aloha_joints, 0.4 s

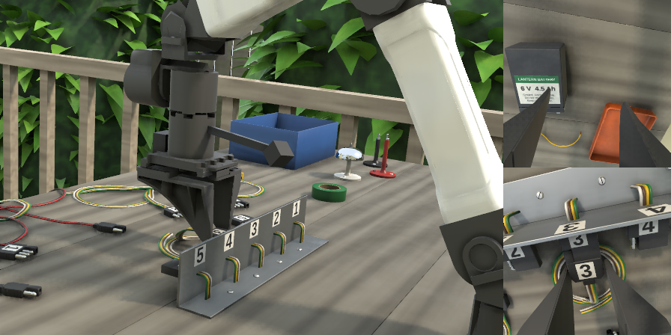R joints -2 29 88 63 90 -7, 409 -317 853, -1 -1 -100, -8 100 0, 37. L joints 1 26 74 81 91 3, 397 296 933, -3 1 -100, -4 100 1, 75. Camera -38 300 1109, 53 -82 -22, -82 -56 8
[0.011, 0.457, 1.299, 1.416, 1.580, 0.051, 1.00, -0.031, 0.514, 1.529, 1.108, 1.576, -0.115, 0.50]

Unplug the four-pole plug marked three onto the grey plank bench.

[0.011, 0.457, 1.299, 1.416, 1.580, 0.051, 1.00, -0.031, 0.512, 1.531, 1.104, 1.576, -0.120, 0.30]
